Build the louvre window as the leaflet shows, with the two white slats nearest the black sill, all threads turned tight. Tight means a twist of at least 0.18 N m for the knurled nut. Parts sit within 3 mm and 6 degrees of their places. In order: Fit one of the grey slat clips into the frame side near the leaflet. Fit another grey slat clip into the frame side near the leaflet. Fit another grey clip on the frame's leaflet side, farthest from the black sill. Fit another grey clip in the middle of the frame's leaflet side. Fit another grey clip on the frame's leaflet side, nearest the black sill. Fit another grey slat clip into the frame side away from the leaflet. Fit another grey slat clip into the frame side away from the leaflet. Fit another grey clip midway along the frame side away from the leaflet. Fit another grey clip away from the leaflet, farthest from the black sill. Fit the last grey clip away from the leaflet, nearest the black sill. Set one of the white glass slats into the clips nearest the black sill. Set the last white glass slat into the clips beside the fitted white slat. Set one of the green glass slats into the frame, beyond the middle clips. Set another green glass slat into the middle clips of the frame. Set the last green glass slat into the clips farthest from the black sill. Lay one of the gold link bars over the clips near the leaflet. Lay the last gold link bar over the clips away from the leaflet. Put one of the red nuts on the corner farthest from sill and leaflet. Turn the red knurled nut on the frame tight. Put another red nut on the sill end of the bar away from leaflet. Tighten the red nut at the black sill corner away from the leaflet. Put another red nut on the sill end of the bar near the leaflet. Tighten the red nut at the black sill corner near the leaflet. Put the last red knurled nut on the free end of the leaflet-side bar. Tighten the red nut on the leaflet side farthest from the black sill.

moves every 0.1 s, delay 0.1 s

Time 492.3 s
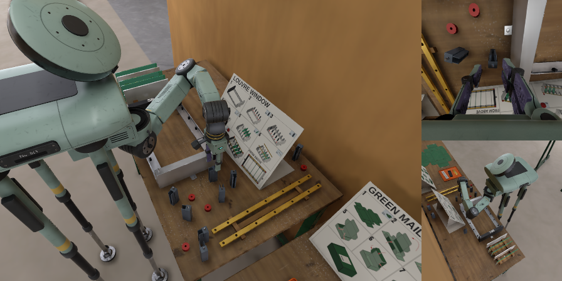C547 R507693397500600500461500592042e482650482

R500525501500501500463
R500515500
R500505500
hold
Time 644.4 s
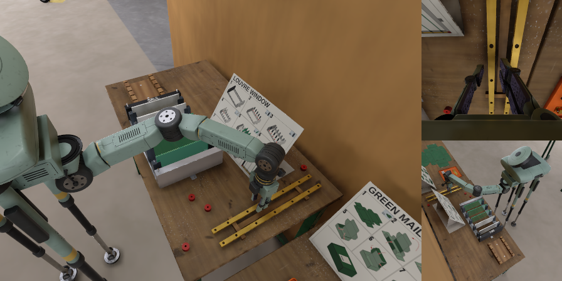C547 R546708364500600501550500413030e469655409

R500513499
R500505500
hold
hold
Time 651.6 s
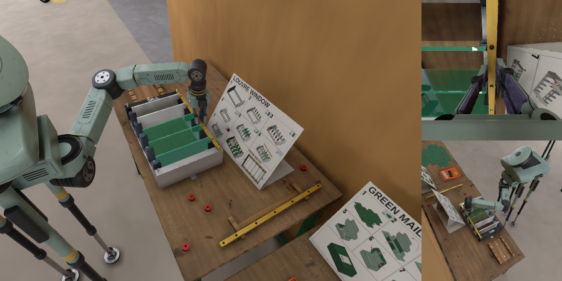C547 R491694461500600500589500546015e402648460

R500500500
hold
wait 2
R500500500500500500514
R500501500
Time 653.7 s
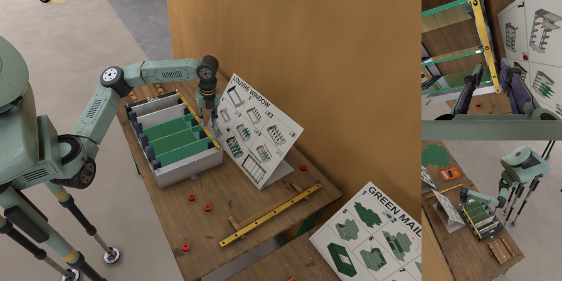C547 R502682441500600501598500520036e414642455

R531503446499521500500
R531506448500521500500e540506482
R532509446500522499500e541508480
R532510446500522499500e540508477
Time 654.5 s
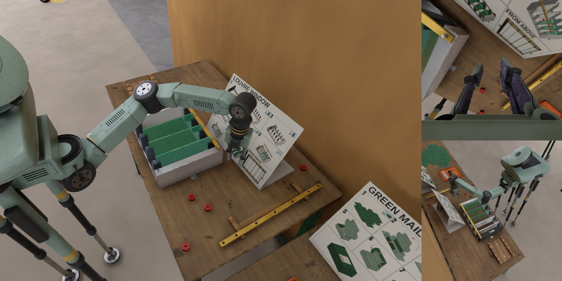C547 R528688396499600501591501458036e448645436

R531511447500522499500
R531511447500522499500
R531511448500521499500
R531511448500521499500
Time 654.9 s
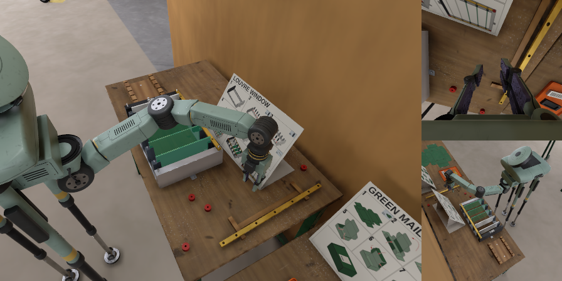C547 R541692373499600500573501431036e463649418

R528512453500519499500
R524514461500516499500
R515515476500510499500
R507517489500505499500
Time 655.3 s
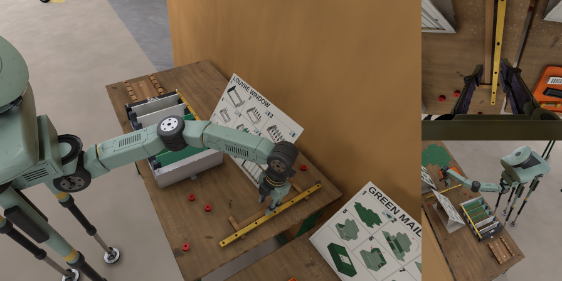C547 R552698354499600500553501415036e473653396

R503512498
hold
hold
R500500501
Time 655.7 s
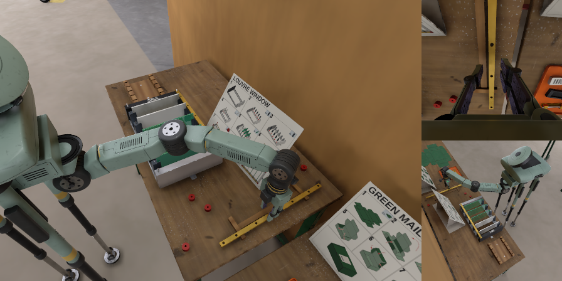C547 R553702353499600501551501414036e474655393

hold
hold
R500500502
hold
hold
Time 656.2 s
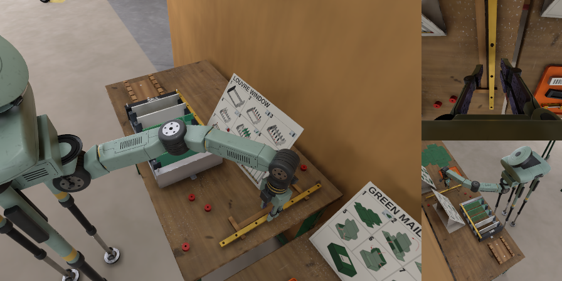C547 R553702353500600501551501414036e474655394

hold
R499513499499500500491
R499526498
R499529499
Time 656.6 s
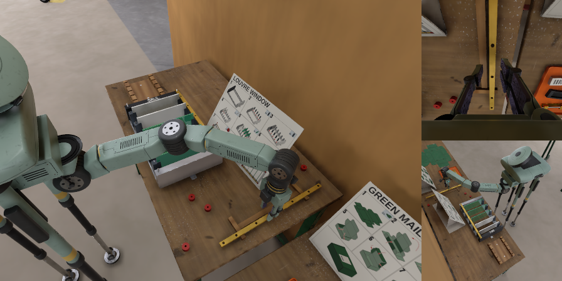C547 R553703353500600500551500414035e474656395

R500522499500500500470
R500513500
hold
hold
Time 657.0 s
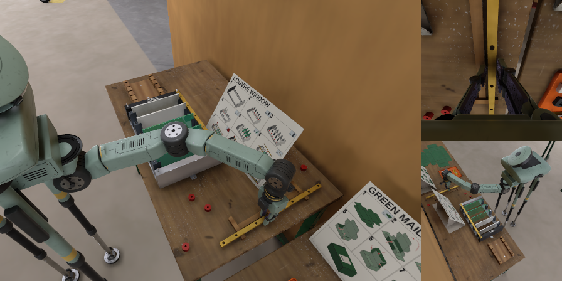C547 R553713353499600500551500414016e474661397

hold
hold
R499498500
R498487498
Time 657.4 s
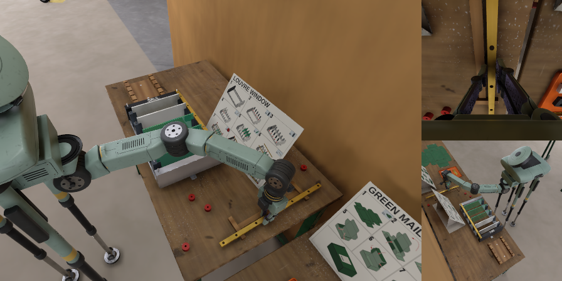C547 R553713353500600500551500414016e474661397

R494476494
R479471483
R463474474500499499500
R452476473500498500500
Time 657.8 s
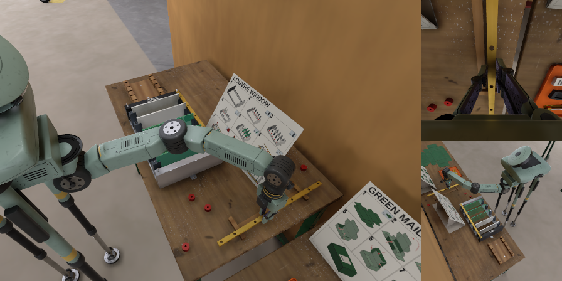C547 R549706350500600500551500414015e473656398

R447477478500497501500e489486521
R444478488500496501500e486488526
R442478497500494501500
R441478507499493501500
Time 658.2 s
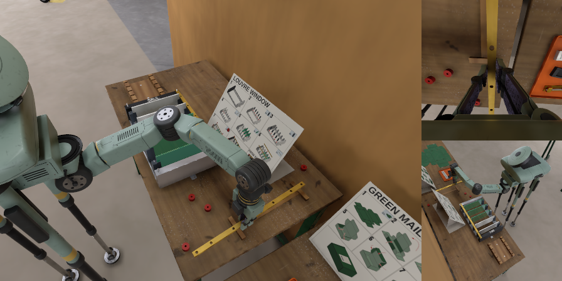C547 R527696341501600500554500416015e468650408

R442481515499492502500
R444484524500490502500
R447486530500489502500
R449487535500488501500
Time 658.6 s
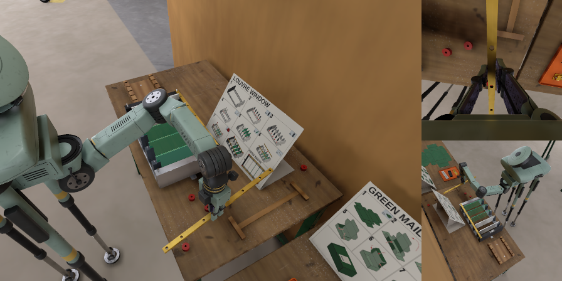C547 R503688347501600500564499423015e457644424

R451489538500487501500e459496540
R453490542500485501500
R455492544500484501500
R457493546500482502500
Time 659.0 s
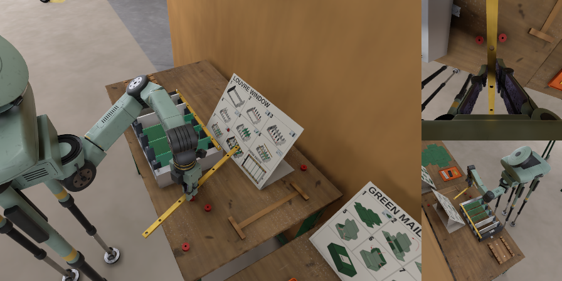C547 R483684363501600499578498437015e440641441

R458494548500481502500e441504532
R460496548500480501500e440509528
R462499549501479501500e437511524
R462499551501476501500
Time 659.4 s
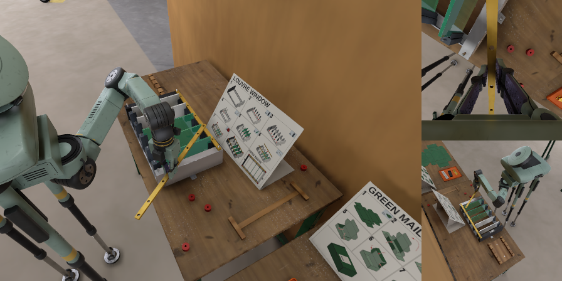C547 R465681382501600499592499460015e415643455

R464499551500476501500e421499508
R464499552500474501500e417498501
R465499552501473501500e422501495
R466499552501472500500e423496484
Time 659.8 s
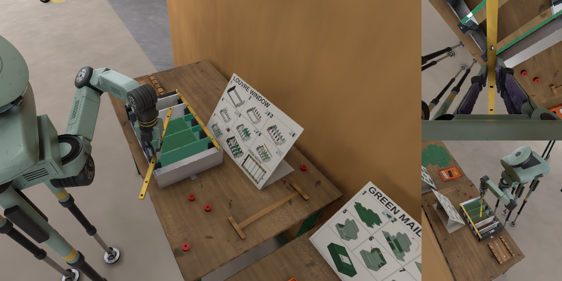C547 R450681404501600499600499494015e383645460

R468500551501472500500e431498480
R472501545500474501500e448503482
R479504537500479501500e464505486
R487509524501486501500e474497487
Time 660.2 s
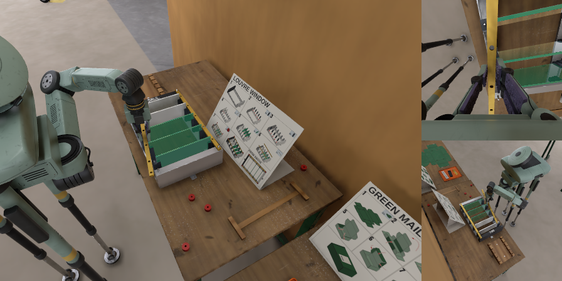C547 R437682425501600499594499533015e355646454

R494513511501493500500e483491488
R498509503e492491492
hold
hold
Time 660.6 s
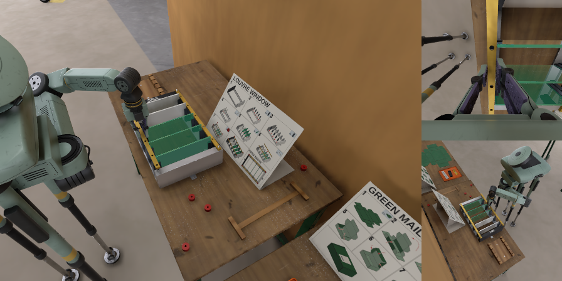C547 R433686431500600499589500546015e346644449

hold
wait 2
R500499499
hold
hold
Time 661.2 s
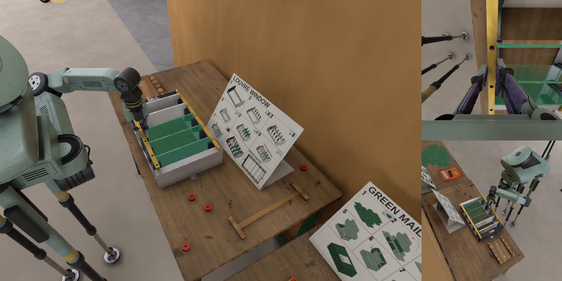C547 R433686431501600499589500546015e346644449

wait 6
R500505501501500500500
R500510501501500501500
R500512501
R500510500
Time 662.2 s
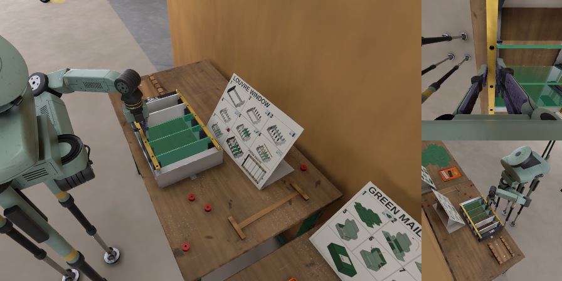C547 R433688431500600500589500546015e346644449

R500506500
hold
hold
hold
